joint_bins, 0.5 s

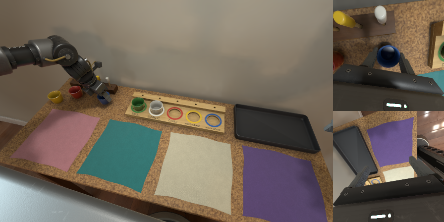R joints 134 50 -121 132 -75 23 -103, 400 -330 1093, 0 0 -100, -100 -1 0, 110. L joints 88 59 -105 88 -59 -3 101, 568 460 884, 25 -8 -97, -30 -95 0, 57. Torso joints 756. Base. Head 16 51. Camera 123 20 1446, 61 17 -78, 27 -96 0

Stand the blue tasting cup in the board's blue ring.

128 128 128 128 128 128 128 255 133 129 130 131 122 128 130 123 128 128 128 128 128 128
